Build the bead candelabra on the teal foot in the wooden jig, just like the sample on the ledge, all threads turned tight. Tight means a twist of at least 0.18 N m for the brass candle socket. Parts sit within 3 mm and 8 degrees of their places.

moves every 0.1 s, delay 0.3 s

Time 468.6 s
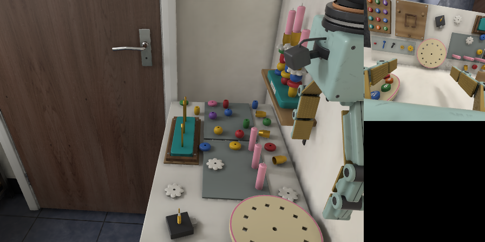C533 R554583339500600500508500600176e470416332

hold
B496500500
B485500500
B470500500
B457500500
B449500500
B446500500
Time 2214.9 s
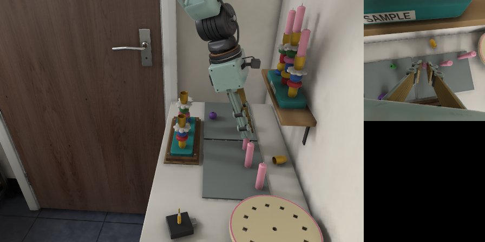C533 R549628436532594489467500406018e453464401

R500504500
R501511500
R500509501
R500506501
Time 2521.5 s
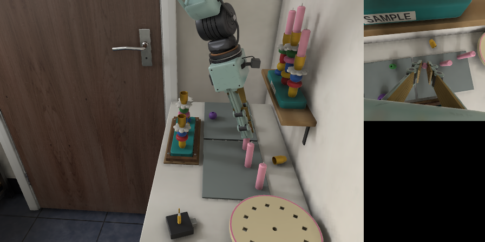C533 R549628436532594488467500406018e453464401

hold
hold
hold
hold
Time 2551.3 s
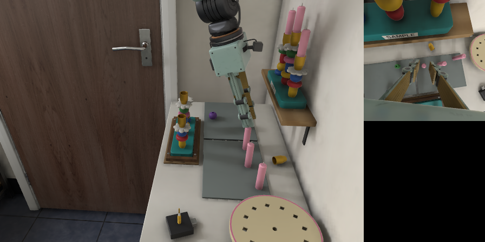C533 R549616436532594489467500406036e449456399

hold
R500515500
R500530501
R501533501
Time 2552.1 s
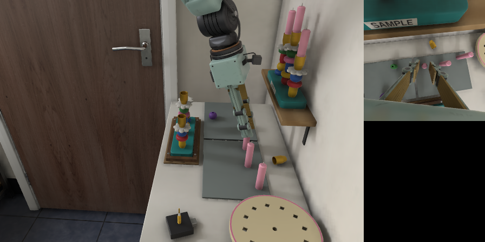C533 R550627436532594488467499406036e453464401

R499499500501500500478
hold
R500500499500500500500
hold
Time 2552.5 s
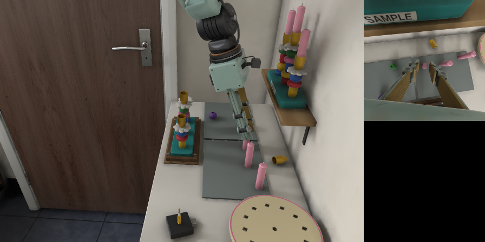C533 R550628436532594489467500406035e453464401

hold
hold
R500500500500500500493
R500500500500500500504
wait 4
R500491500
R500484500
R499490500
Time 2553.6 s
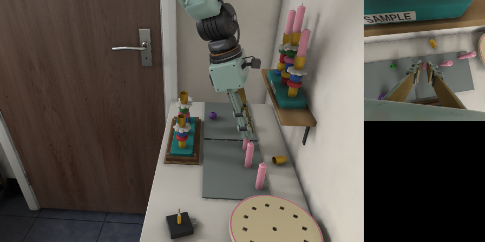C533 R550628436532594489467500406018e453464401

R500504500
R501511500
R500510500
hold
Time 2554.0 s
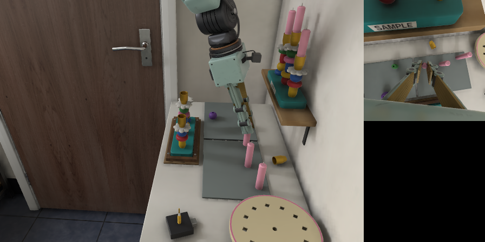C533 R549624436532594489467500406018e452462401

R500503500
hold
hold
R500500500500500500511
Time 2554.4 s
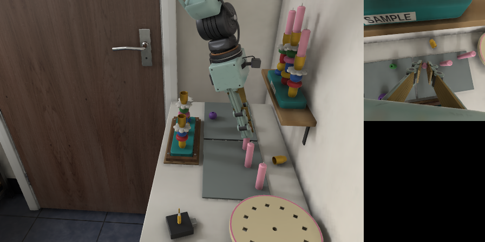C533 R550628436532594489467500406018e453464401

hold
hold
hold
hold
hold
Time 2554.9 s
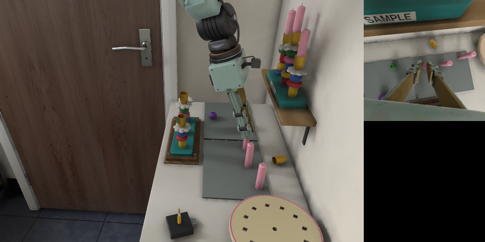C533 R550628436532594489467500406030e453464401

R500483500
R500468500500500500506
R499466500
R500481500
R500493500
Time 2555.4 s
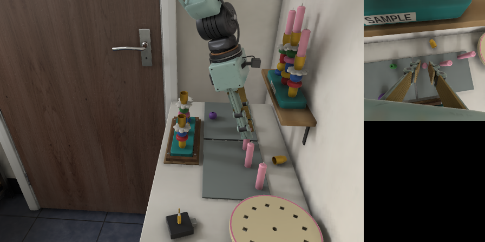C533 R550623436532594489467500406030e451459400

hold
hold
hold
hold
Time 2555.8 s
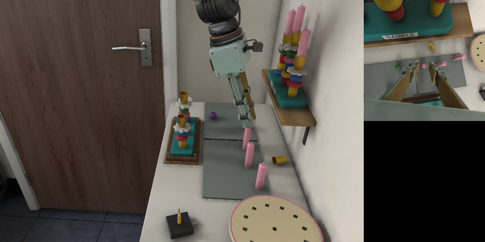C533 R549615436532594489467500406036e449456399

hold
R501516500
R501530500
R501533500
R499522499
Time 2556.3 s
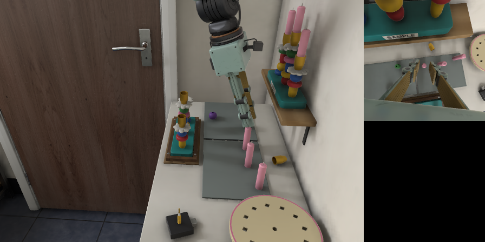C533 R549617436532594489467500406036e450458399

R500510500
hold
hold
R499499500500500500478
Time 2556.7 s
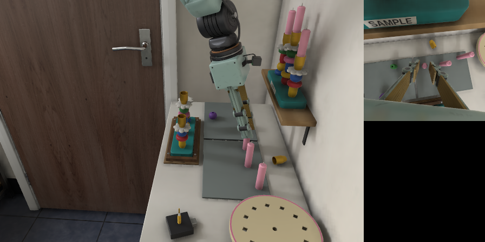C533 R550628436532594489467500406036e453464401

hold
R500500500
hold
hold
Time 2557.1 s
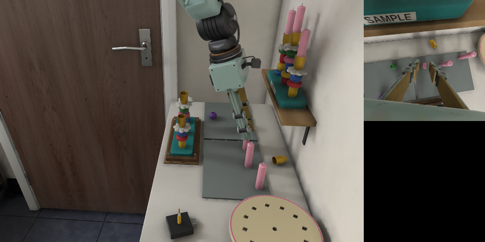C533 R550628436532594489467500406036e453464401

hold
hold
R500500500500500500493
R500500500500500500504
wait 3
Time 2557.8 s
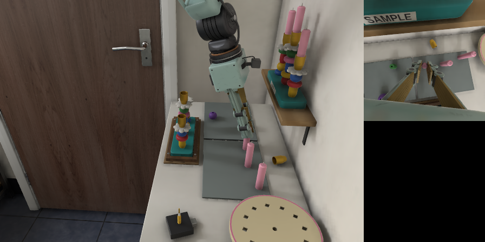C533 R550628436532594489467500406018e453464401

hold
R500491500
R500484500
R499490499
R500504500
R500512500
R500510500
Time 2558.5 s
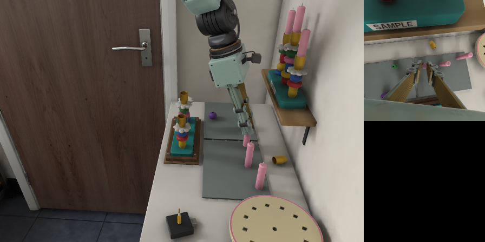C533 R549624436532594489467500406018e451461400

R500506500
hold
hold
hold
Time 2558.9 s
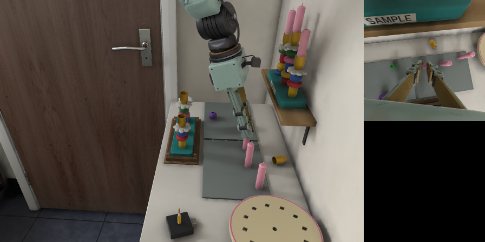C533 R550628436532594489467500406018e453464401

R500501500500500500511
R500500500
hold
hold
hold
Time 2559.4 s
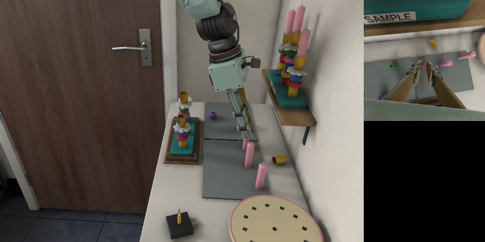C533 R549628436532594489467500406018e453464401

hold
hold
hold
hold
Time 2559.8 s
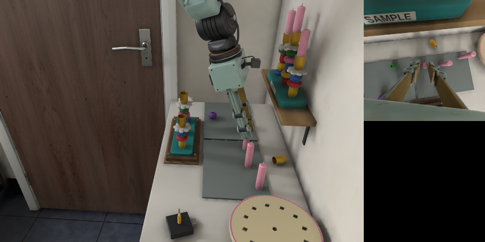C533 R549628436532594489467500406030e453464401

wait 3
R500483500
R500468500500500500506
R499467500
R501481500
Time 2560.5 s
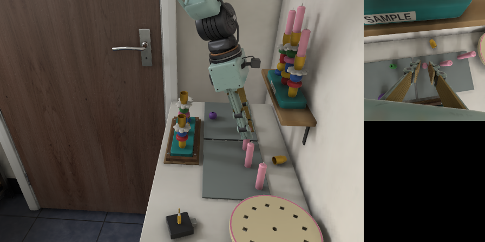C533 R549627436532594489467500406030e452462401

R501493500
hold
R500500500
hold
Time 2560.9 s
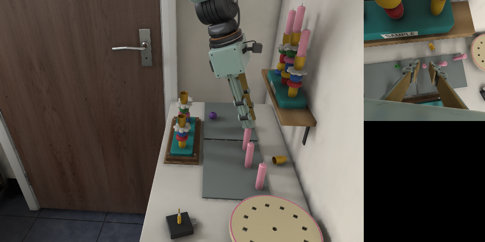C533 R549616436532594489467500406036e449456399

hold
hold
R500515500
R500529500
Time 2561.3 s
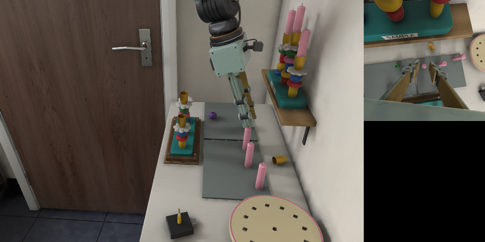C533 R549616436532594489467500406036e449456399

R501533500
R500523500
R500510500
hold
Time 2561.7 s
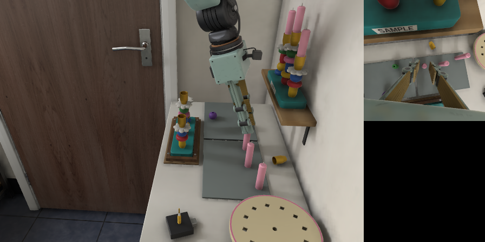C533 R550625436532594488467500406036e452462401

hold
R500500500500500500478
hold
hold
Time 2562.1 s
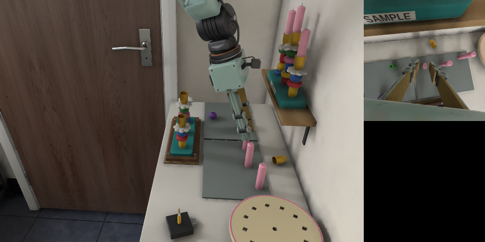C533 R550628436532594489467500406036e453464401

hold
hold
hold
hold
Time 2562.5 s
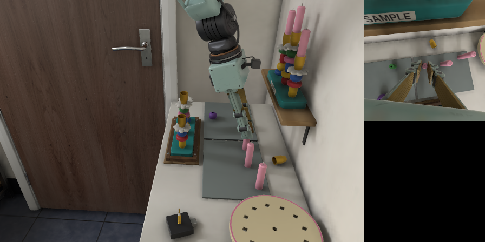C533 R550628436532594489467500406018e453464401

R500500500500500500493
R500500500500500500504
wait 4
R500491500
R500484500
R499490500
R500504500
R501512500
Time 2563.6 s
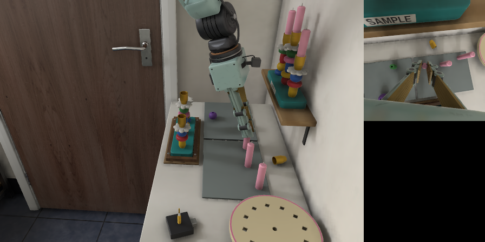C533 R550625436533594489467500406018e452462401

R501510501
R500506501
hold
hold
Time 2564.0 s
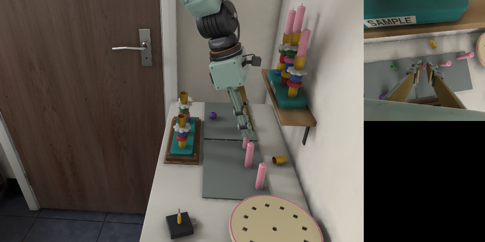C533 R550627436532594489467500406018e453464401

hold
R500501500500500500511
hold
R500500500
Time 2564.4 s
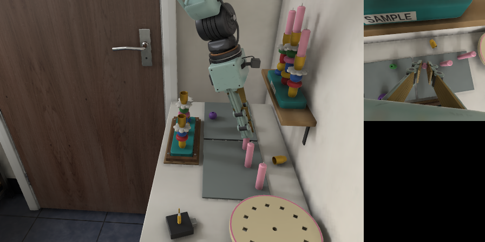C533 R550628436532594489467500406018e453464401

hold
hold
hold
R500483500
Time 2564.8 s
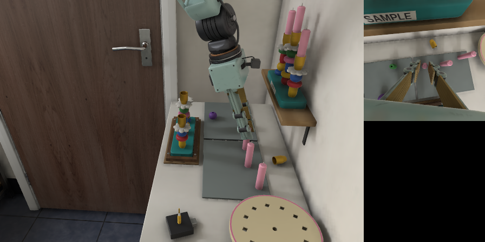C533 R550628436533594489467500406030e453464401

R500467500500500500506
R499466500
R500481500
R500494499
hold
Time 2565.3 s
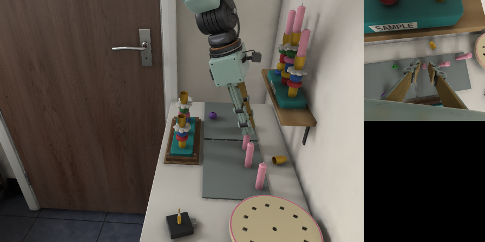C533 R549619436533594489467501406034e449457399

hold
hold
hold
R500499501
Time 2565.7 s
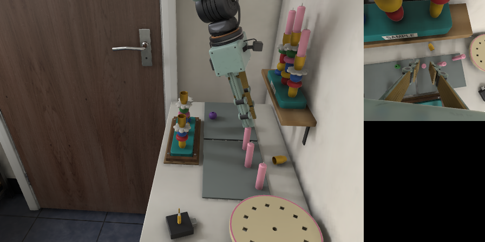C533 R549616436533594489467500406036e449456399

hold
hold
hold
R500516500
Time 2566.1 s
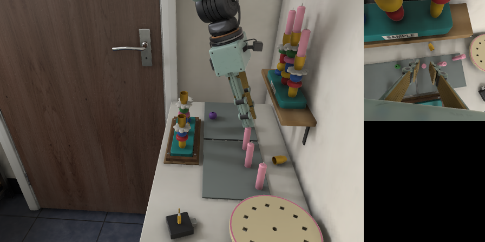C533 R549616436532594489467500406036e449456399

R500530500
R501533500
R500523500
R500510500
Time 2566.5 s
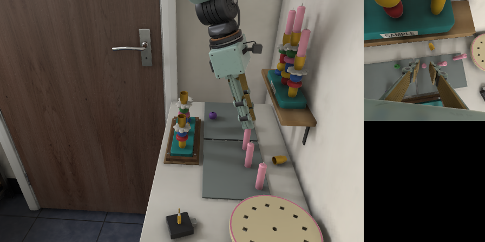C533 R549624436532594488467500406036e451460400

hold
hold
R500500500500500500478
hold
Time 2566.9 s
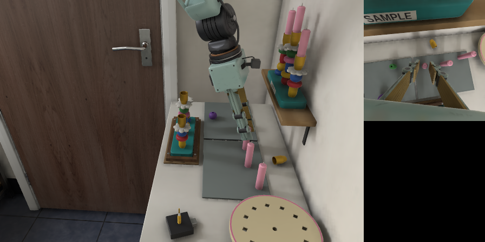C533 R550628436533594488467500406036e453464401

hold
hold
hold
hold
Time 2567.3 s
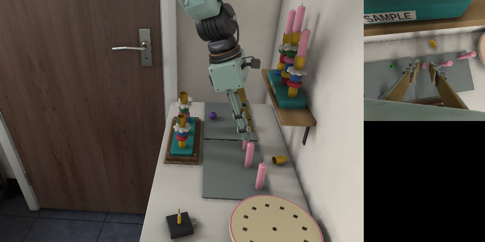C533 R550628436533594488467500406023e453464401

hold
R500500500500500500493
R500500500500500500504
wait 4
R500491500
R500484500
R499490500
R501504500
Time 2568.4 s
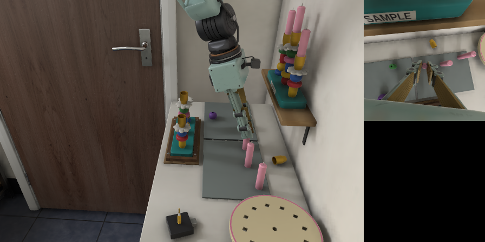C533 R550626436533594489467500406018e452463401

R501512500
R500510500
R500506500
hold
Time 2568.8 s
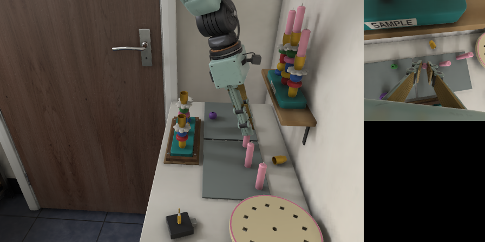C533 R550626436532594488467500406018e452463401

hold
R500500500
hold
R500500500500500500511
hold
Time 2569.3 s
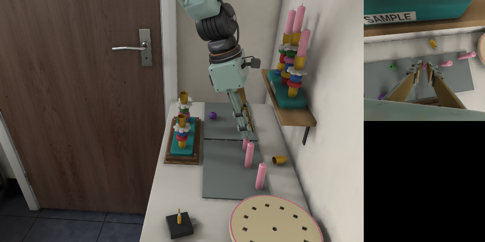C533 R550628436532594488467500406018e453464401

hold
hold
hold
hold
hold
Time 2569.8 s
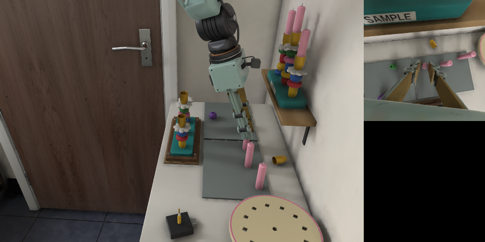C533 R550628436533594489467500406030e453464401

hold
R500483500
R500468500500500500506
R499466500
R500480500
R500493500
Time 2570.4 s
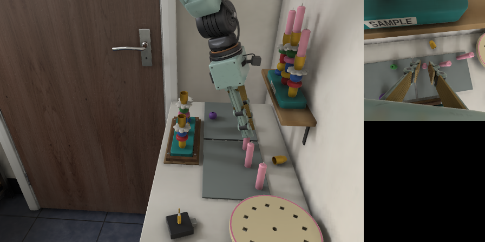C533 R550621436533594489467500406030e451460400

hold
hold
hold
hold
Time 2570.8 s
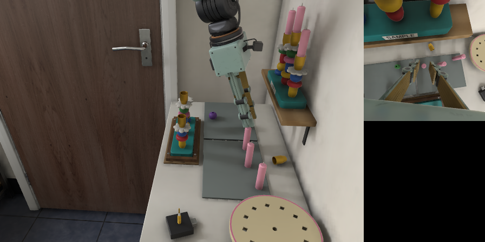C533 R549616436533594489467500406036e449456399

hold
R500515500
R500530500
R501533500
R500522500
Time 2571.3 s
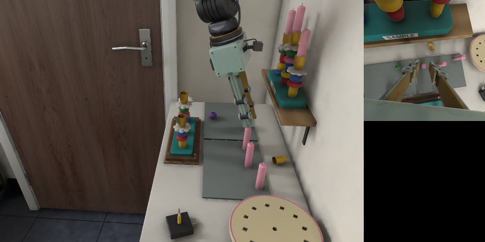C533 R549617436532594489467500406036e449458399

R500509500501500500500
R499504500
hold
R500500500500500500478
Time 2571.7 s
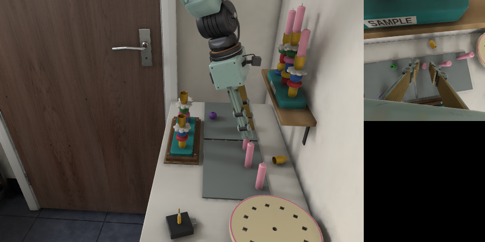C533 R550628436532594489467500406036e453464401

hold
hold
hold
hold
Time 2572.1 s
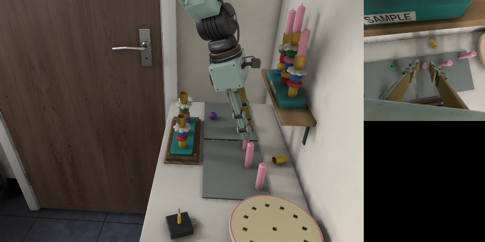C533 R550628436532594489467500406035e453464401

hold
R500500500500500500493
R500500500500500500504
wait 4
R500491500
R500484500
R499490500
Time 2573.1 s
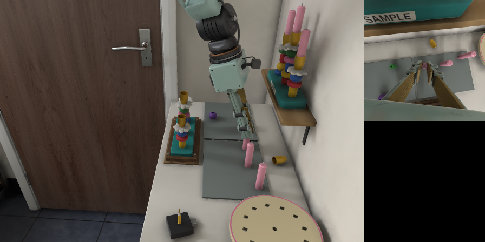C533 R550628436532594489467500406018e453464401

R500504500
R501512500
R500510500
R500506501
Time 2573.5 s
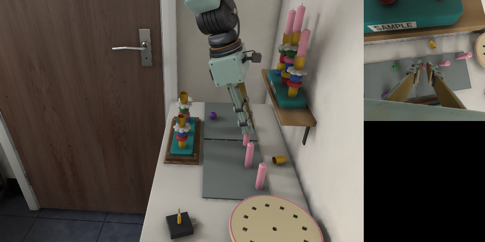C533 R549625436532594489467500406018e452462401

hold
hold
hold
R500500499500500500511
